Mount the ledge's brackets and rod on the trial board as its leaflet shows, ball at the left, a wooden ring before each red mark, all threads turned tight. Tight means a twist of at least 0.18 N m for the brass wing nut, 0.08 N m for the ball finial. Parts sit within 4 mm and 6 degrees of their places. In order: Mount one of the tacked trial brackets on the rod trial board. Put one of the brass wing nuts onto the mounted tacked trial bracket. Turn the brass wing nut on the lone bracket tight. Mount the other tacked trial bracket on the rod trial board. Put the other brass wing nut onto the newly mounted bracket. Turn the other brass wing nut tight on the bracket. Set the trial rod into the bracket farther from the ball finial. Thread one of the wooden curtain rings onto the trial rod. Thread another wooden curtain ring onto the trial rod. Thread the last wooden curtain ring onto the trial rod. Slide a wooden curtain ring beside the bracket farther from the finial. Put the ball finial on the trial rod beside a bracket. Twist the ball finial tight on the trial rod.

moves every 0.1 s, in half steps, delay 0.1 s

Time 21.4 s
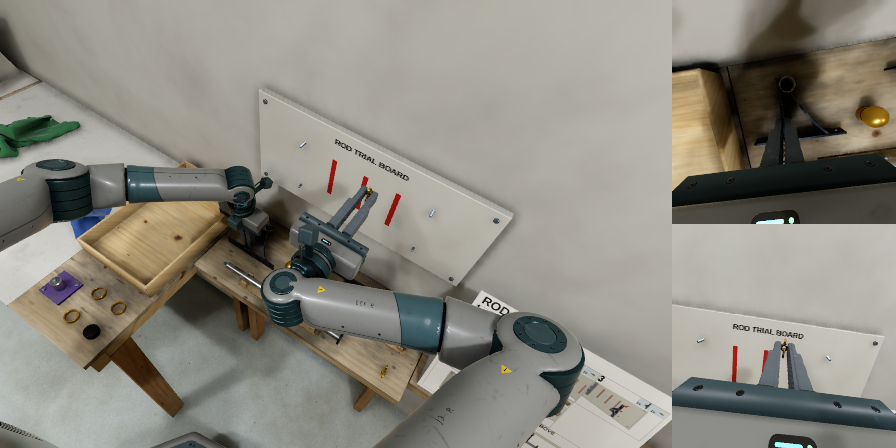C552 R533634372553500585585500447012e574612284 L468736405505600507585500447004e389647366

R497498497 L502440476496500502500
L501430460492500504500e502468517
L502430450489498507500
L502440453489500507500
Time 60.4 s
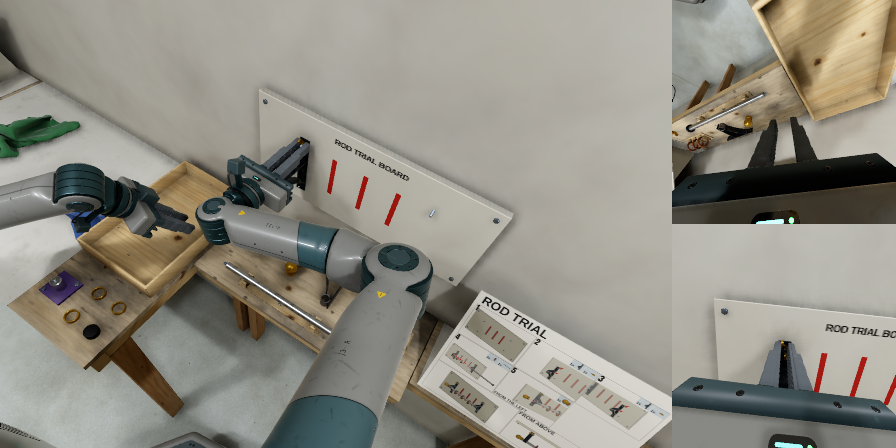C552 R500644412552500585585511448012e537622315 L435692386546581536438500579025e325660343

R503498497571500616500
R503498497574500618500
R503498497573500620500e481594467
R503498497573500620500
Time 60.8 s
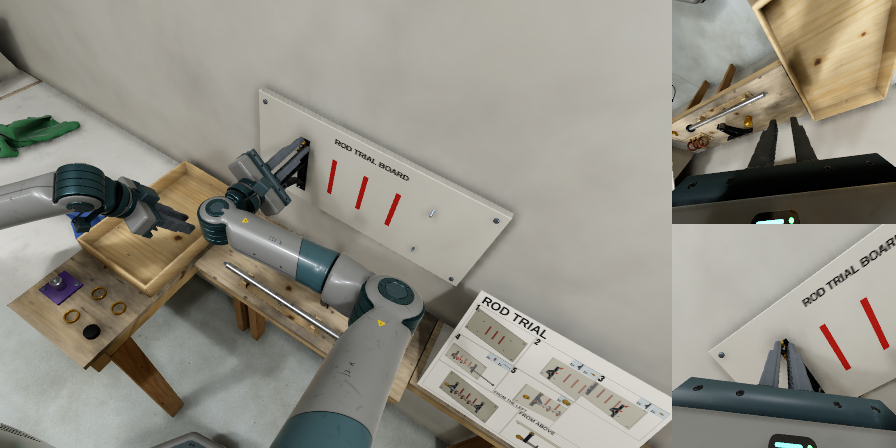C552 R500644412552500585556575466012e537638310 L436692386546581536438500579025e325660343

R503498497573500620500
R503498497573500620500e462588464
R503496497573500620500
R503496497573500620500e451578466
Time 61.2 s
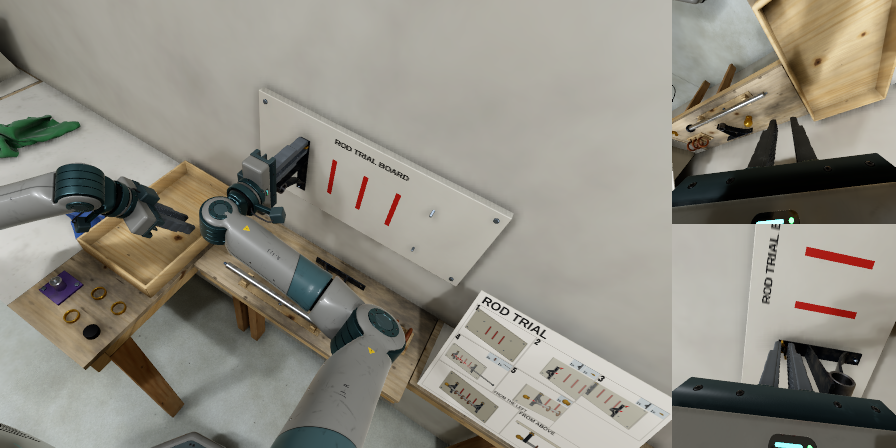C552 R500644412552500585494600504012e532653304 L436692386546581536438500579025e325660343

R503496497573500620500
R503496497573502620500e441570468
R503496497573502620500
R503496497573502620500
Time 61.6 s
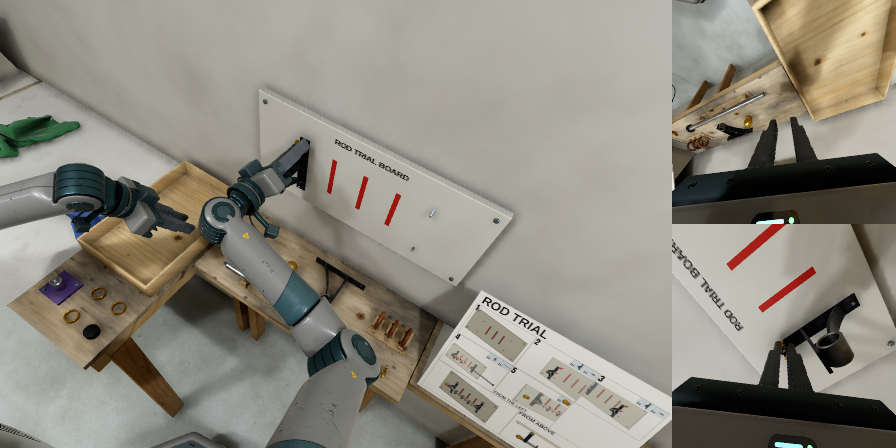C552 R500644412552500585436566539012e524666298 L435692386546581536438500579025e325660343

R503496497569500612532e431556471
R503496497550500581500
R501502496528500545500
hold
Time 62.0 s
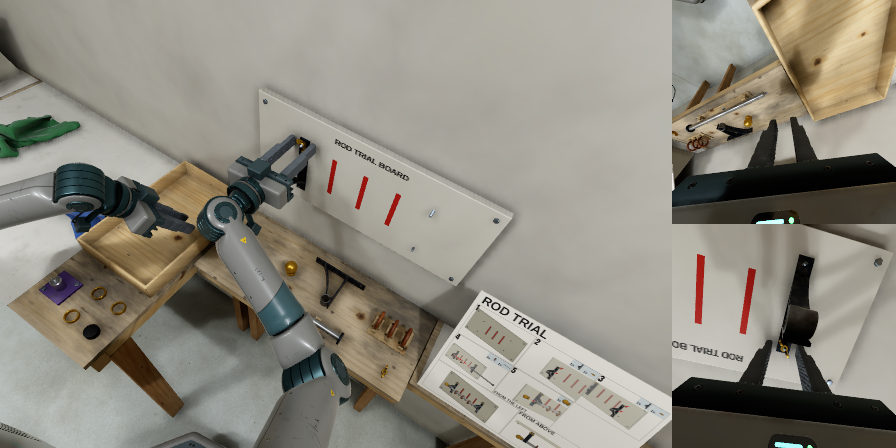C552 R500643413553500585415505552044e513675293 L435692386546581536438500579025e325660343

R501500496501500498500
R501498496478500464500
R500498497456500427500e547462525
R500496497438500399500
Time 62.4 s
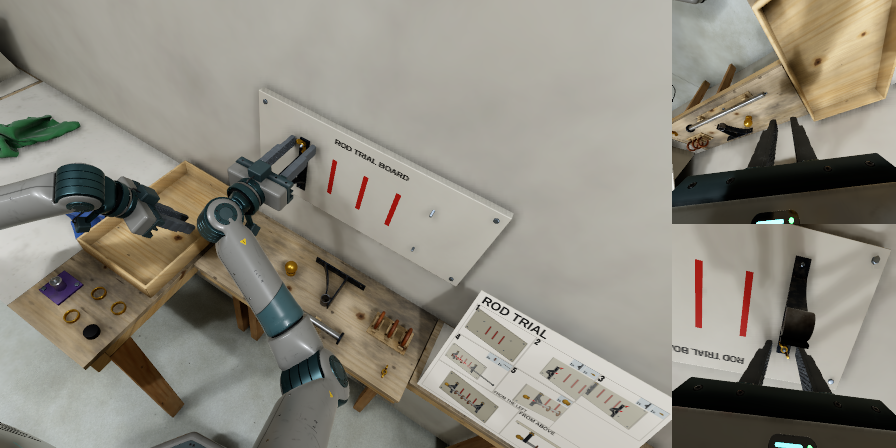C552 R500644412553500585415511552044e513676293 L436692386546581536438500579025e326660343

R503498497430500385500e568434537
R503498497427500383500
R504498495426500382500e561422539
R504498495426500382500
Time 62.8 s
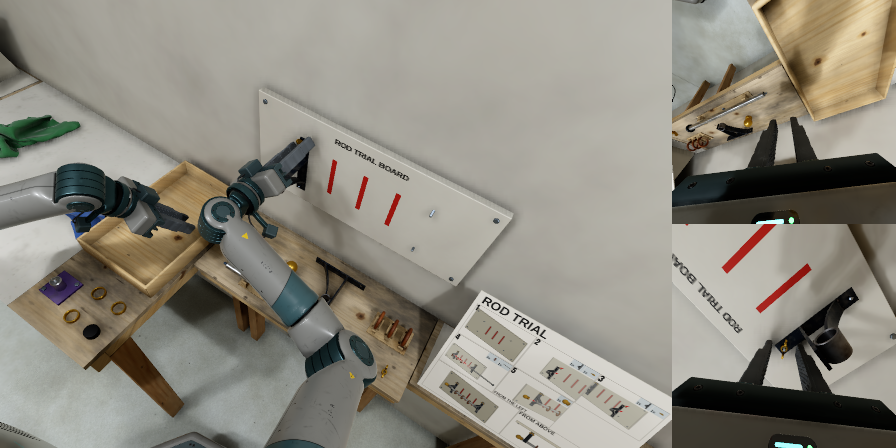C552 R500643413552500585444575535044e523667298 L436692386546581536438500579025e325660343

R503498497426500382500e550414540
R503500497426500382500
R503498497426500382500
R503498497427500380500e530408539
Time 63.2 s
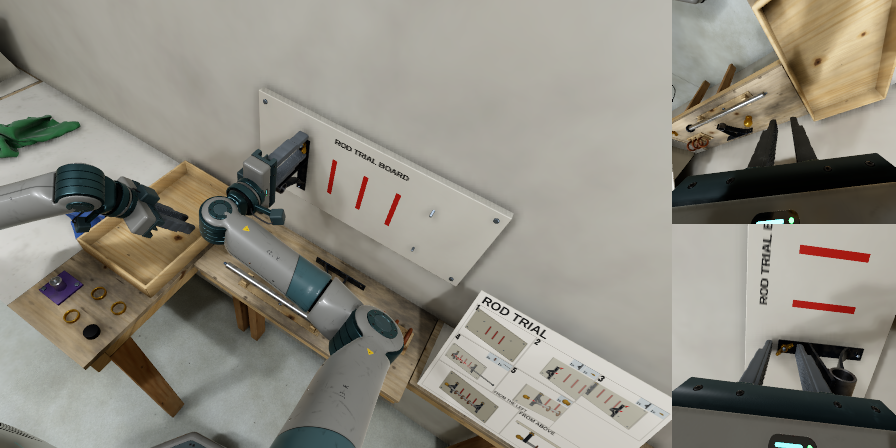C552 R500643412552500585506600497044e532654304 L436692386546581536438500579025e325660343

R503496497429500381500
R503498497429500381500
R503498497427502383500e510400539
R503498497426502382500
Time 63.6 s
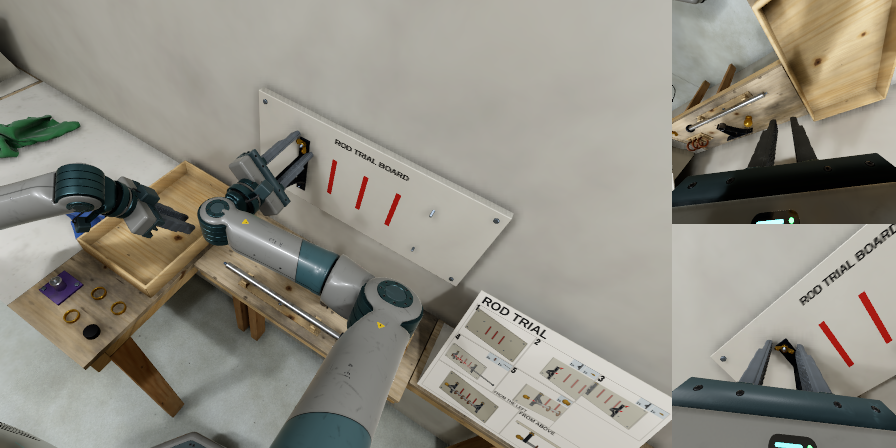C552 R500644412552499585564566461044e536639309 L436692386546581536438500579025e325660343

R503496497429502387500
R503498497447500419500
R504498495469500455500
hold
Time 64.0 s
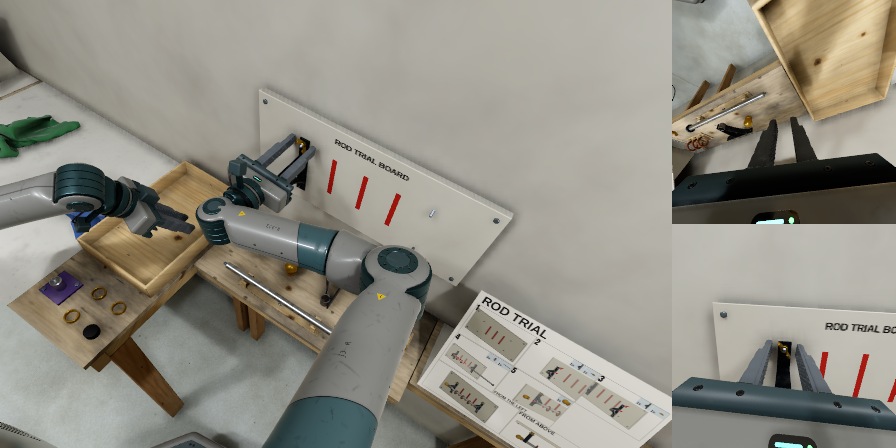C552 R500644413552500585585505448044e537624315 L435692386546581536438500579025e325660343

R503498497497500495463
R503498497500500500500
hold
hold
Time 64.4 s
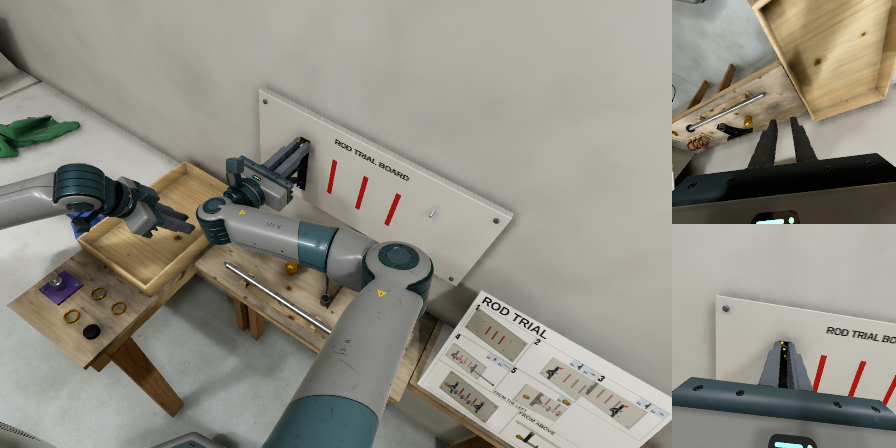C552 R500643413552500585585499448012e537622316 L436692386546581536438500579025e325660343

R501498496505500507500
R501498496523500539500
R501498496545500575500e501560480
R501498496562500601500
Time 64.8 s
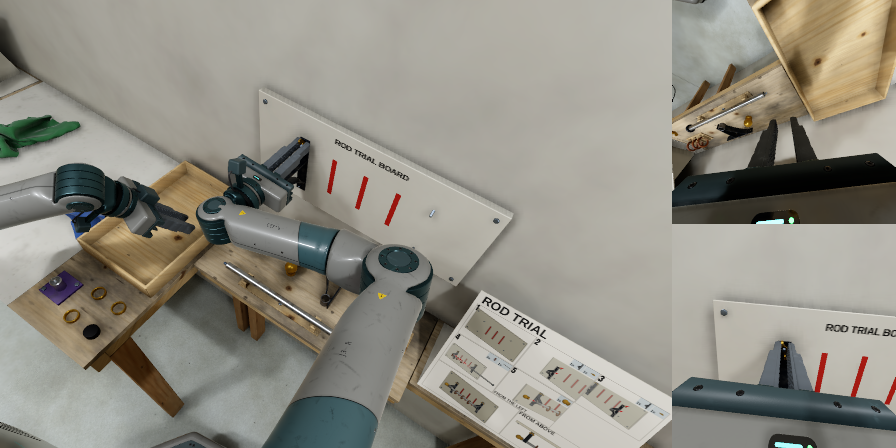C552 R500643413552500585585512448012e537623315 L436692386546581536438500579025e325660343

R501498496570500615500
R501498496573500617500e486598466
R501498496573500620500
R501498496573500620500
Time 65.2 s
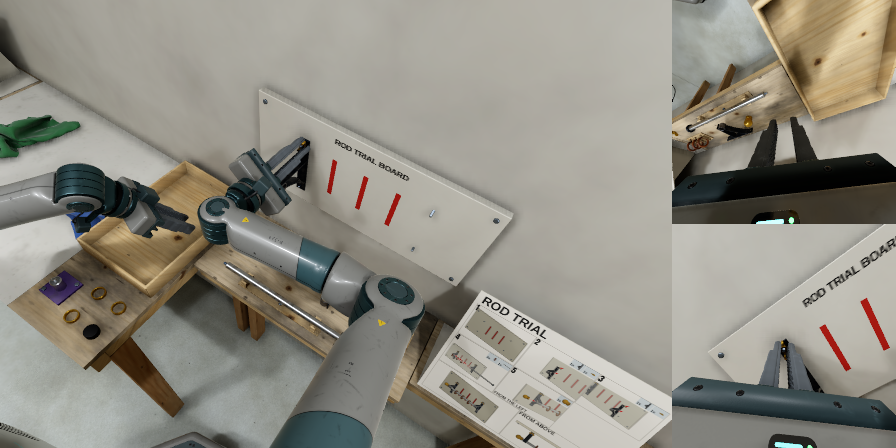C552 R500644413552500585557575465012e537637310 L436692386546581536438500579025e325660343

R501498496575500621500e468592464
R501498496575500621500
R501498496575502621500
R500496497573502620500e449580467
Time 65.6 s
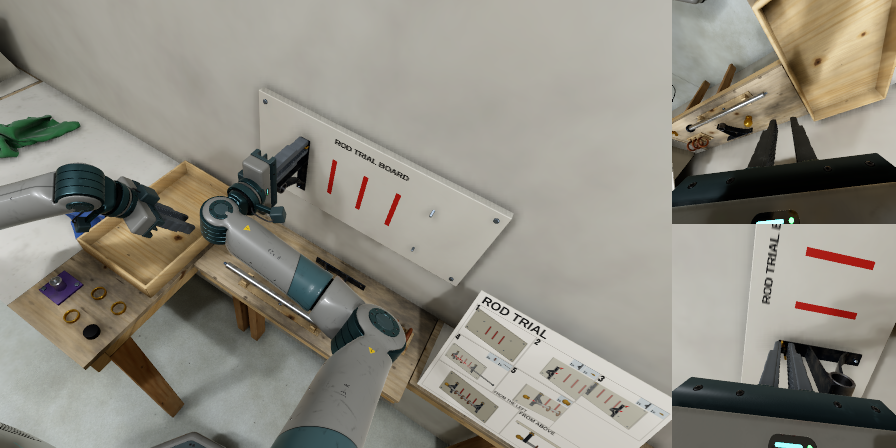C552 R500644413552500585495600503012e532652304 L436692386546581536438500579025e325660343

R500496497573500620500
R500496497573500620500e442570467
R501496496574500618500
R501496496574500618500e431564468
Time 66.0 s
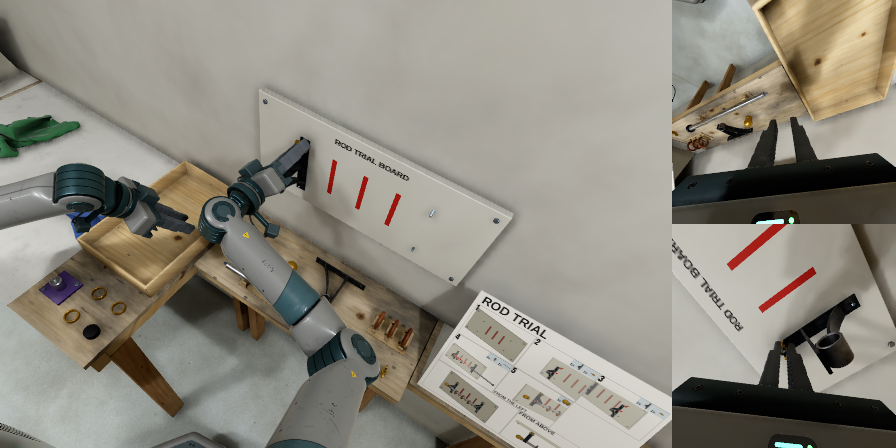C552 R500644413552500585436566539012e524666298 L436692386546581536438500579025e325660343

R501496496571500613532
R501496496552500583500
hold
hold
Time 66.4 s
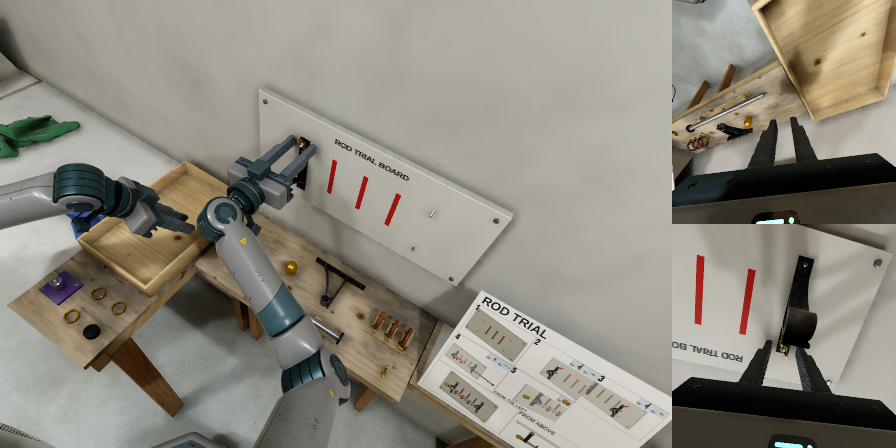C552 R500643413552500585415505552044e513675293 L435692386546581536438501579025e325660343

R503498497500500500500
R503498497479500465500e524478514
R500498497455500428500
R503498497438500399500e565442534
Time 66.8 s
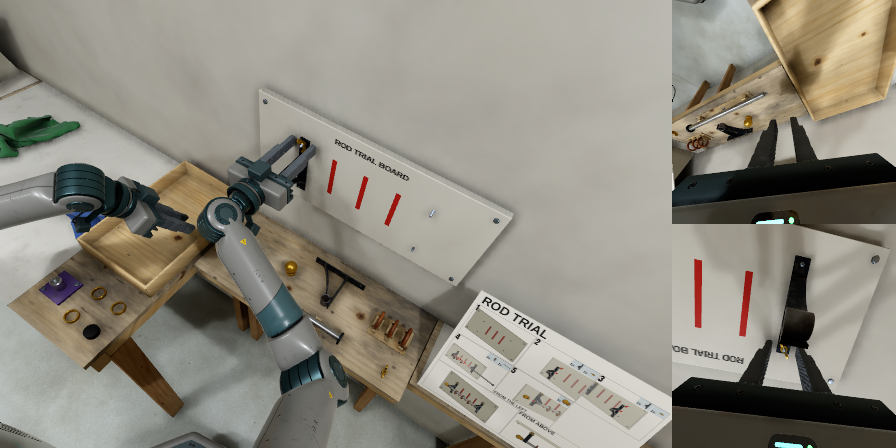C552 R500644413552500585415511552044e513676293 L436692386546581536438500579025e326660343

R503498497430500385500
R503498497429500381500e567428538
R503498497426500382500
R503498497426502382500e553418540
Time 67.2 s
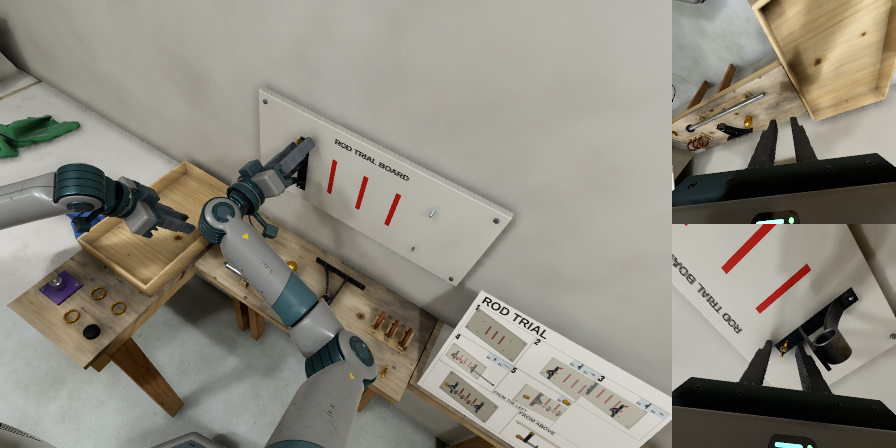C552 R500644413552499585444575535044e523667298 L436692386546581536438500579025e325660343

R503498497426502382500
R503498497426500382500
R503498497426500382500e538410538
R503498497426500382500
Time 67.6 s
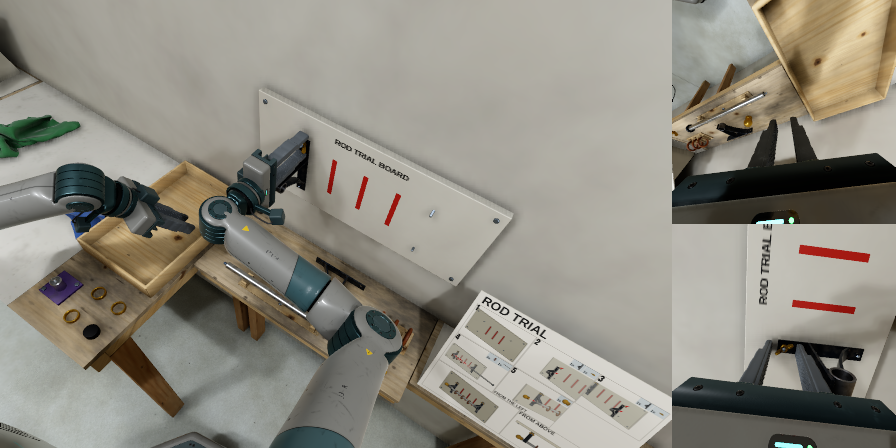C552 R500644413553500585506600497044e531654304 L435692386546581536438500579025e325660343

R504496495426500382500
R503498497426500382500e518404538
R501496496426500382500
R503498497427500383500
